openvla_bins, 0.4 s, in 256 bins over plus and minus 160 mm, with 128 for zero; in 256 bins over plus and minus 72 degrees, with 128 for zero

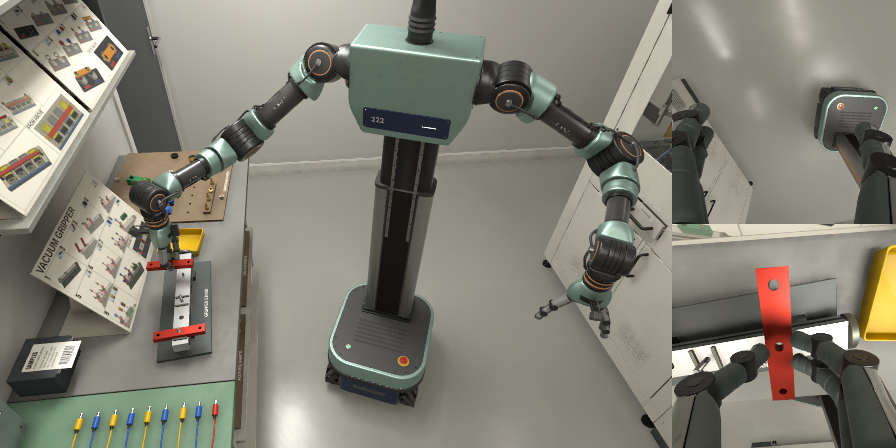R -470 105 1269, -1 73 68, -9 -68 73, 18, tips 0 -22 145, 12 13 146, -12 13 146. L 585 243 1102, -1 75 67, -96 -20 21, 126, tips 0 75 145, 12 -74 147, -12 -74 147. Base. Camera 1046, 1 -75 -66

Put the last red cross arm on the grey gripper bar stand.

129 128 128 128 128 128 7 128 128 128 128 128 128 128 128 128 129 128 128 128 128 128 255 128 128 128 128 128 128 128 128 128 148 140 139
